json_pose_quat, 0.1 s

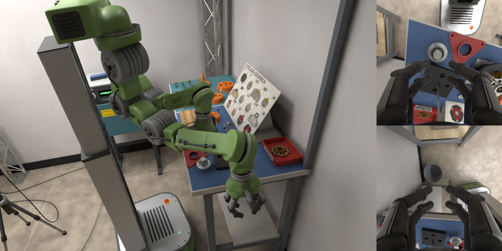R 286 -576 130, 10 -2 -99, -97 24 -10, 25, tips 18 -20 146, 18 21 147, -18 21 147, -18 -20 147. L 316 -239 122, 0 1 -100, 0 100 1, 35, tips 18 26 147, 18 -25 147, -18 -26 147, -18 26 147. Base. Camera 9 -951 759, 27 79 -56, 92 -38 -11
{"right": {"position": [0.286, -0.576, 0.130], "rotation": [0.034, -0.616, 0.786, -0.037], "gripper": 0.025, "thumb": [0.018, -0.020, 0.146], "index": [0.018, 0.021, 0.147], "middle": [-0.018, 0.021, 0.147], "ring": [-0.018, -0.020, 0.147]}, "left": {"position": [0.316, -0.239, 0.122], "rotation": [0.001, -0.001, -1.000, -0.007], "gripper": 0.035, "thumb": [0.018, 0.026, 0.147], "index": [0.018, -0.025, 0.147], "middle": [-0.018, -0.026, 0.147], "ring": [-0.018, 0.026, 0.147]}, "base": [0.000, 0.000, 0.000]}

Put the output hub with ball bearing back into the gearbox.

{"right": {"position": [0.286, -0.576, 0.131], "rotation": [0.033, -0.616, 0.786, -0.038]}, "left": {"position": [0.314, -0.243, 0.108], "rotation": [0.000, 0.016, -1.000, 0.000], "index": [0.018, -0.026, 0.147]}}
